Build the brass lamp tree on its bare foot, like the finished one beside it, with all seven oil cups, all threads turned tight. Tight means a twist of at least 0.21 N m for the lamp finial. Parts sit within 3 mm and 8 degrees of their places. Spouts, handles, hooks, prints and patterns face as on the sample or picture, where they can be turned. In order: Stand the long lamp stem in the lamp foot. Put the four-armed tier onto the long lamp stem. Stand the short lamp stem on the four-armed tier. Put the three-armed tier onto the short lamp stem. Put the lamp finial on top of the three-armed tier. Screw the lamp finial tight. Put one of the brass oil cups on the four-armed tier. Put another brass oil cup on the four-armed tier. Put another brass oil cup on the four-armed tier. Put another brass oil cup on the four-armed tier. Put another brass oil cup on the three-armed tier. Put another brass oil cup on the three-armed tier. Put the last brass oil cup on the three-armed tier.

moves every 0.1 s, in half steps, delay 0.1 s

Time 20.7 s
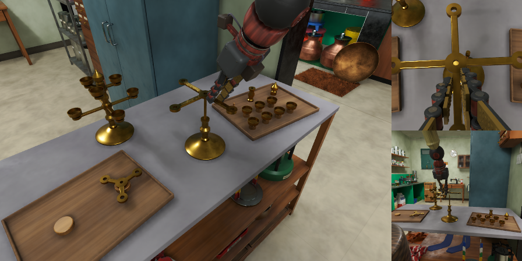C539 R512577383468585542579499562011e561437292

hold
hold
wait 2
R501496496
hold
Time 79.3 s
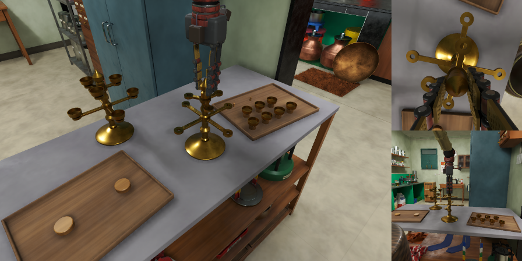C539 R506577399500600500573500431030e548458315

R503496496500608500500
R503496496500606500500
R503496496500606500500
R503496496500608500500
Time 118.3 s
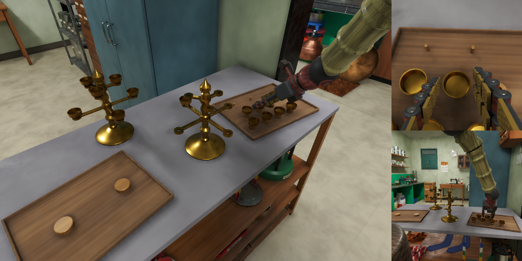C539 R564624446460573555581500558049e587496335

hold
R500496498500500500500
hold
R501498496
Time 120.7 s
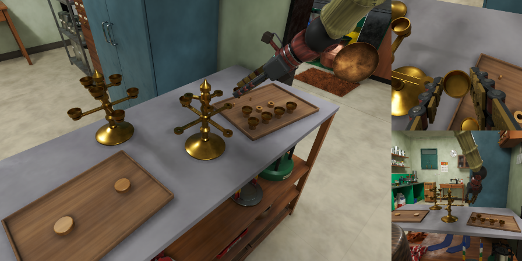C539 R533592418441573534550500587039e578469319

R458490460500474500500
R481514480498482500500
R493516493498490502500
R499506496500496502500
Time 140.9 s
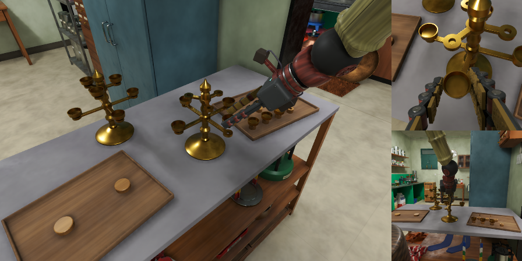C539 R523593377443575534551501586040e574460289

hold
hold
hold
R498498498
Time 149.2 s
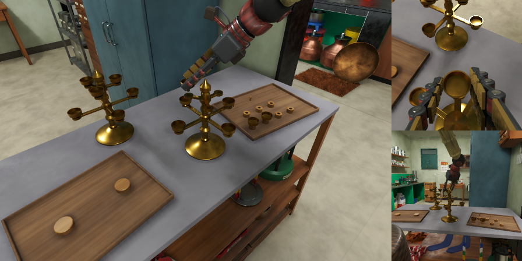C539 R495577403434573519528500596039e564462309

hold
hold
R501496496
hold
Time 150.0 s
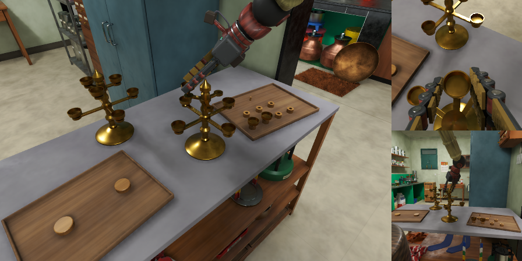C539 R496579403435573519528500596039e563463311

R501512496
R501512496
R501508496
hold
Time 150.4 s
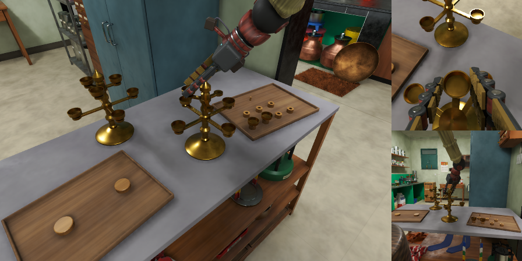C539 R496582403435573519528500596039e563464311

R501498496500500498500
hold
hold
R499500496500500500510
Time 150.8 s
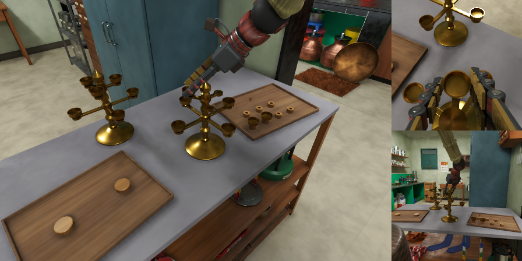C539 R496582403435574519528500596039e563464312

hold
hold
hold
hold
hold
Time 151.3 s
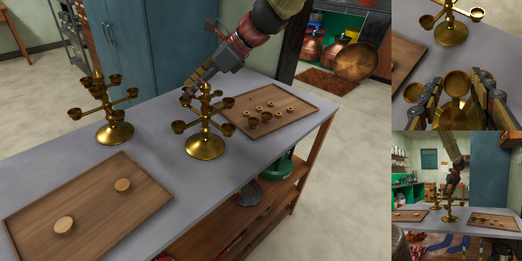C539 R496583403435574519528500596048e563464312

hold
hold
hold
hold
R507478497
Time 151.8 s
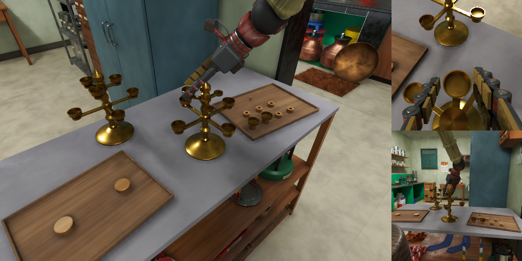C539 R496582403435574519528500596049e563464312

R512462500
R516456525502506500500
R519466554500514500500
R539484570500520500500
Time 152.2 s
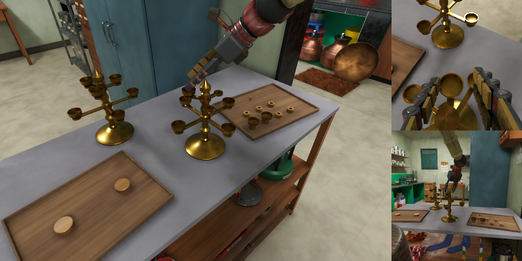C539 R499575409436574522532499595049e564462311

R564504566500522500500
R589508550500524500500
R601508536500524500500
R603512524502522500500
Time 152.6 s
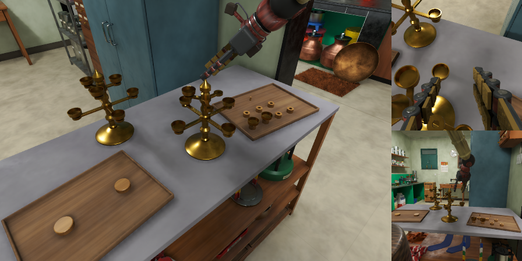C539 R513577420440574531546500589049e568463315

R600522519502522500500
R597536517500524500500
R593548512500524498500
R589560503500524498500
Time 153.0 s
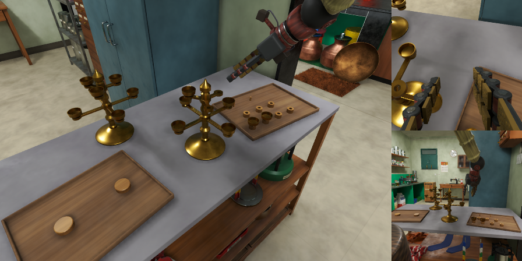C539 R537585425446574542562500579049e578466316

R582566498500524498500
R578570493500522500500
R576572493500522500500
R572570492500522498500
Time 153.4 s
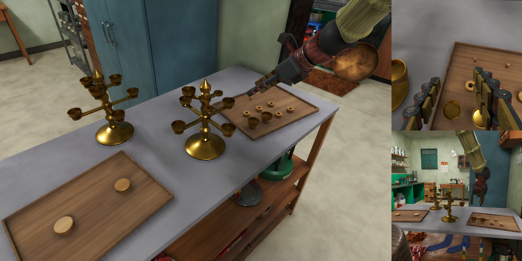C539 R555600425454574550574501567049e584474318

R566564491500520498500
R552550493500516498500
R536534494500510498500
R517514497502506498500
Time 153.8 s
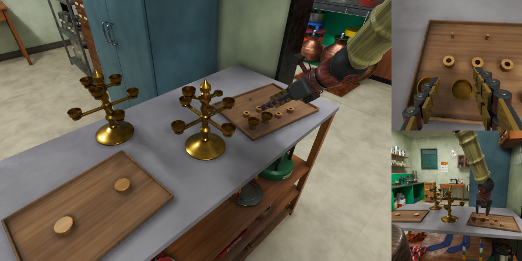C539 R567612424460574554581500559049e588481319

R505502497
R498494498500500500500
hold
hold
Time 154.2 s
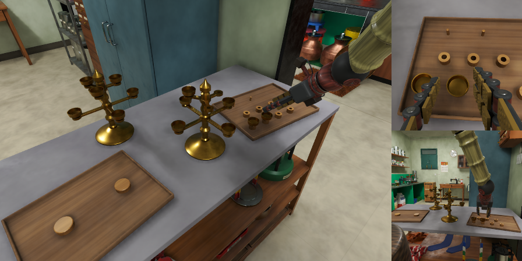C539 R567613424461574555582500558049e588481319

R498508500
R495520503
R493534505
R495538507
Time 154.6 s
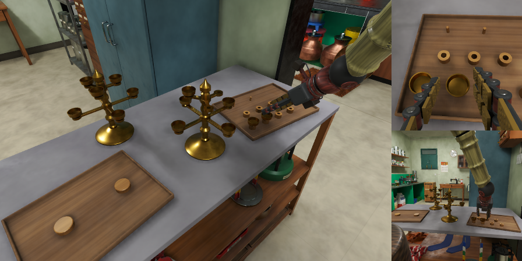C539 R566618426461574555582500558049e588485321

R495534505
R495522503502500500460
R498510500502502500460
R500502498500502500460
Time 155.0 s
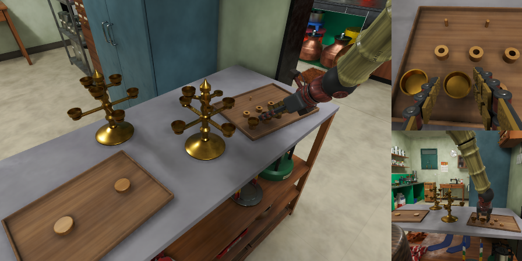C539 R565624427461574555582500558049e588491323

R500496498500500500500
hold
R501498496500500500460
R501498496500500500490
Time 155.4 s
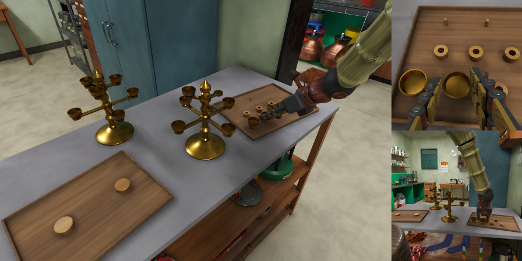C539 R565624427461574555582500558040e588491324

R499498496500500500490
R499498496500500500490
hold
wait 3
R500482498
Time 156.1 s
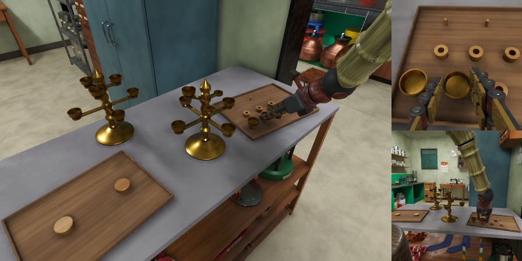C539 R565624427461574555582500558039e587491323

R499462496
R491438494500496498500
R478424488500488498500
R460418483500478500500
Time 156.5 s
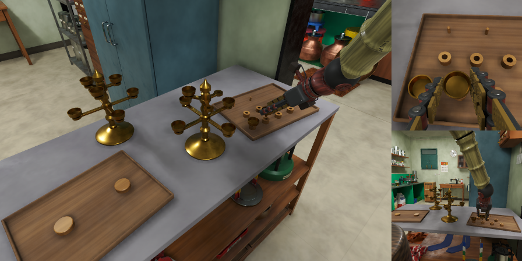C539 R563613426460574554580500560039e587482320

R443418476500470502500
R436420473500468502500
R434420470500466500500
R432422468500466500500
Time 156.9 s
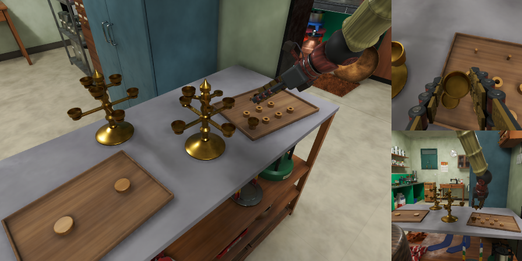C539 R551597421449574544565500576039e584471317

R430422468500464500500
R427430467500464502500
R425432467500466502500
R419438464498466502500
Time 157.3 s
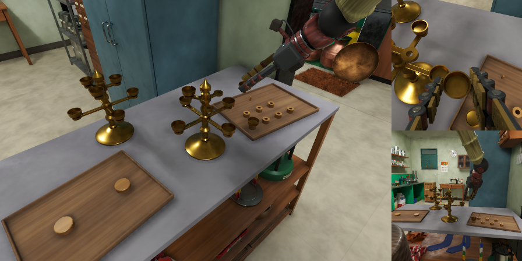C539 R536583414439574530544500590039e580463313

R419442464500466500500
R427456465500466500500
R438472469500470502500
R463496481500476502500
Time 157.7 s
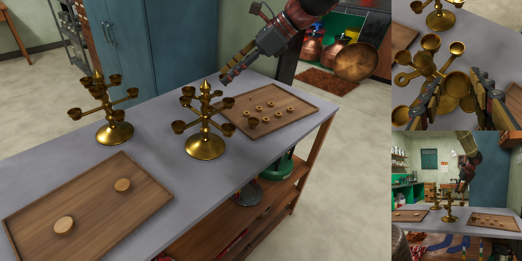C539 R522574408435574516524500597039e575461312

R483514491500484502500
R497514495500492502500
hold
hold
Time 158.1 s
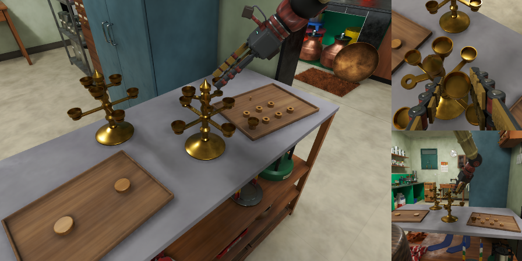C539 R518577407433573509514500599039e574463315

hold
hold
hold
R498506498
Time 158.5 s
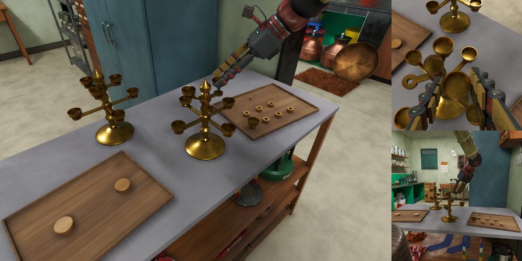C539 R518576406433574510514500599039e574463315

R499512496
R499514496
R500512498
R500512498
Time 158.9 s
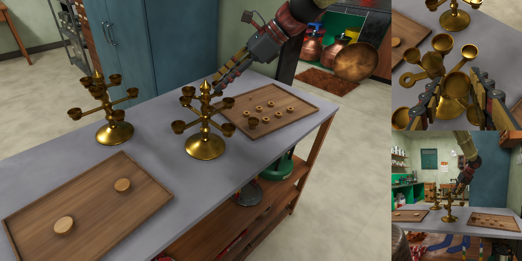C539 R518580406433574509514500599039e574465317

R501512496
R501506496
hold
hold
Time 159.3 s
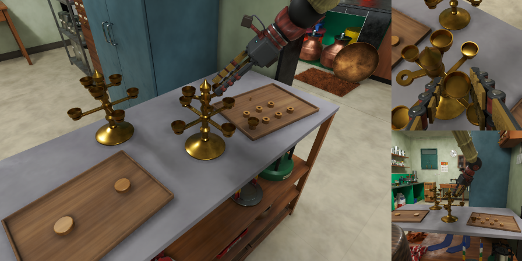C539 R518582406433573510514500599039e574466317

R501500496500500498510
R501500496500500500509
hold
hold
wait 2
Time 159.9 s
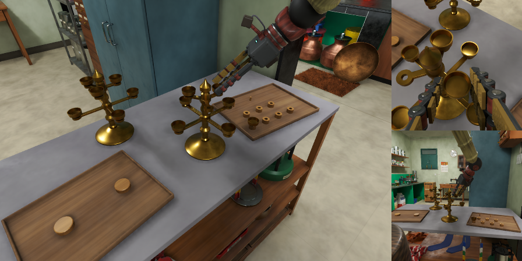C539 R518582406433573509514500599044e574466318

hold
hold
hold
hold
R505480497
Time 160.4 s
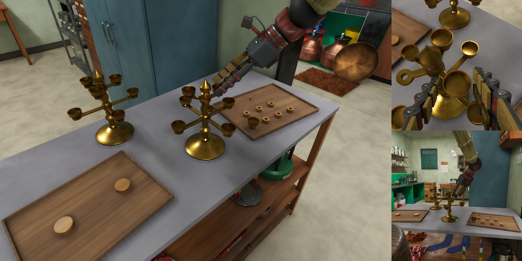C539 R518582406433573510514500599049e574466317

R515468496
R536468502500510498500
R556486508498520498500
R569516514500526500500
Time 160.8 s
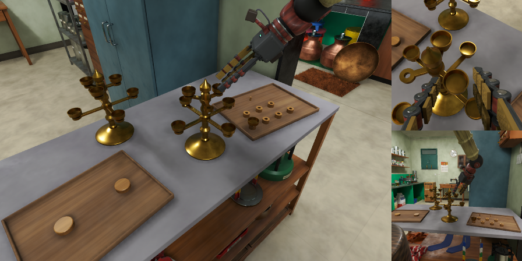C539 R523578407434574513519500598049e577462314

R572548519500532500500
R567566522500534498500
R562572519500536498500
R556576516500536498500
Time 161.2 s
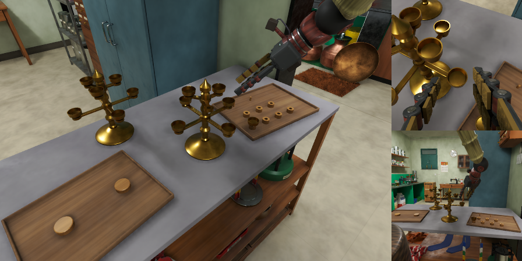C539 R537587411438574525538501592049e581465315

R553578513500536498500
R549576512500534498500
R545570510500532498500
R533554508500524498500
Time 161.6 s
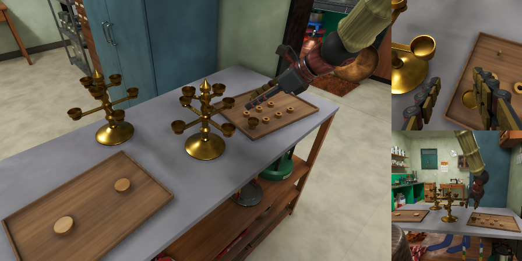C539 R550606415448575541563501578049e584475319

R522536504502516498500
R512516502502510498500
hold
hold
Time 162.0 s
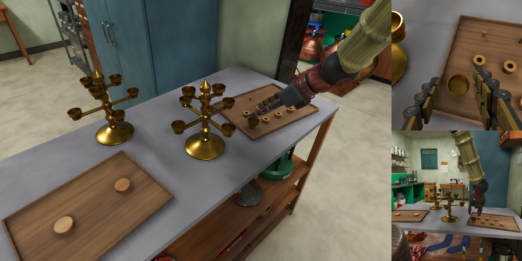C539 R554613417453575547571500571049e584478319

hold
R496508499
R494520501
R491534503
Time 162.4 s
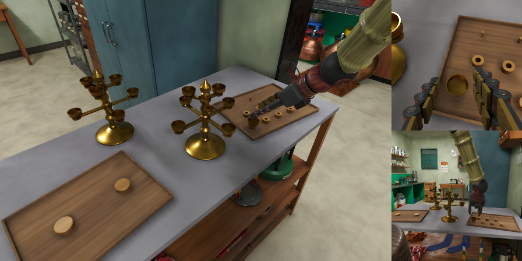C539 R554614417453575547571500570049e584480320

R491538507
R493534505
R495522505500500500460
R498512500500500500460
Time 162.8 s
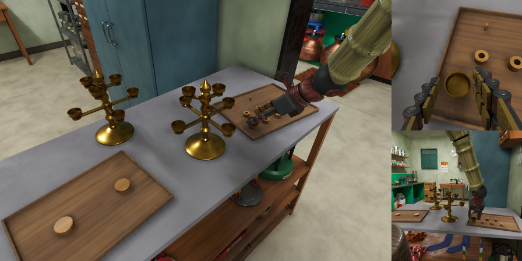C539 R552623419453575547571500571049e583487324

R498502498502500500460
hold
hold
R500496498500500500460
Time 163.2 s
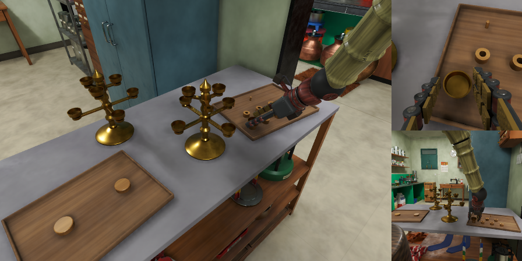C539 R552624419453575547571500571045e583488324

R500498498500500500460
R500498498500500500490
R500498498500500500490
R500498498500500500490
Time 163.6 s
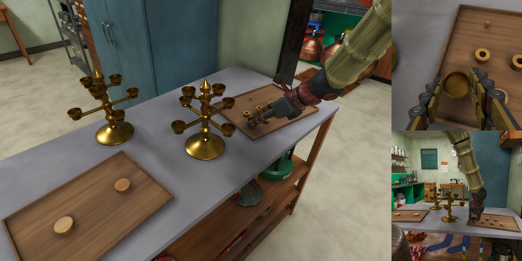C539 R552624419453575547571500571039e583488324

hold
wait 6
R501480496
R499462494
R493438485
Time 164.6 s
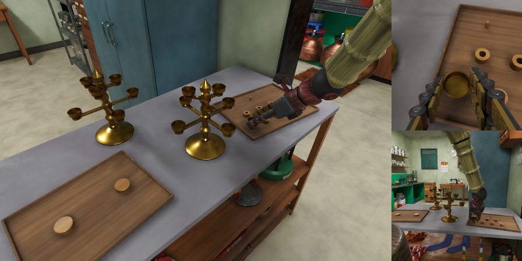C539 R552622419453575547571500571039e583485323

R483428469
R473426447500500500500
R465432431
R458436424500500500500
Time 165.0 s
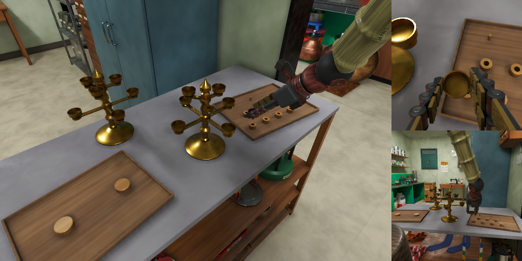C539 R548608411453575548571500570039e580472311

R456436425
R449434432498500500500
R442434439498502502500
R434434450
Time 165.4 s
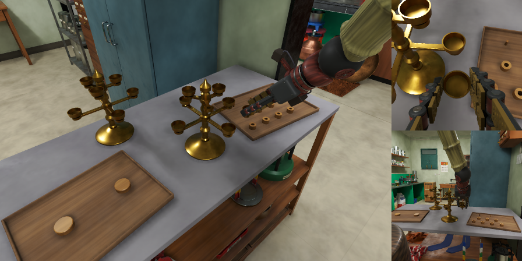C539 R539596397454575548572499569039e577463299

R428432457
R423432466500500500500
R420436472
R419442476
